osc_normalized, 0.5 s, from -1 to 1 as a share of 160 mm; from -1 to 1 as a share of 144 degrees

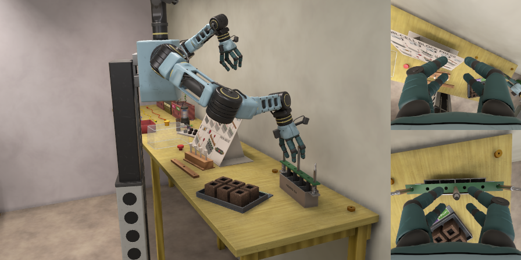R 536 -217 170, 30 1 -96, 12 -99 3, 42, tips 18 -29 131, 19 29 131, -19 28 131, -19 -29 131. L 399 286 473, 32 5 -95, 59 -79 16, 29, tips 18 23 131, 19 -23 131, -19 -23 131, -19 23 131. Base. Camera 62 -1547 622, 7 97 -24, 100 -8 -4

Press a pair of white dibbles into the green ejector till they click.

[-0.055, 0.063, 0.379, 0.015, -0.002, -0.036, 0.24, 0.000, 0.000, 0.000, 0.000, 0.000, 0.000, 0.000, 0.000, 0.000, 0.000, 0.000, 0.000, 0.000, 0.000, 0.000, 0.000, 0.000, 0.000, 0.48, 0.000, 0.000, 0.000, 0.000, 0.000, 0.000, 0.000, 0.000, 0.000, 0.000, 0.000, 0.000, 0.000, 0.000, 0.000]
